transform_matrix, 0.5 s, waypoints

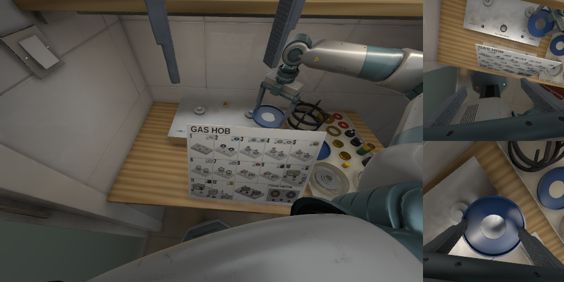R 512 -403 146, -1 -1 -100, -91 -42 1, 120. L 310 -95 495, 0 -1 -100, 0 -100 1, 128. Base. Camera 126 -23 584, 58 -16 -80, -27 -96 0
right matrix: 0.421 -0.907 -0.007 0.512 -0.907 -0.421 -0.008 -0.403 0.004 0.010 -1.000 0.146; gripper: 0.120
left matrix: 1.000 0.000 -0.005 0.310 0.000 -1.000 -0.005 -0.095 -0.005 0.005 -1.000 0.495; gripper: 0.128
base: 0.000 0.000 0.000

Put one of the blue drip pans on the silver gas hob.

right matrix: 0.423 -0.906 -0.002 0.595 -0.906 -0.423 -0.003 -0.281 0.002 0.003 -1.000 0.141; gripper: 0.122
left matrix: 1.000 0.000 -0.004 0.310 0.000 -1.000 -0.006 -0.095 -0.004 0.006 -1.000 0.495
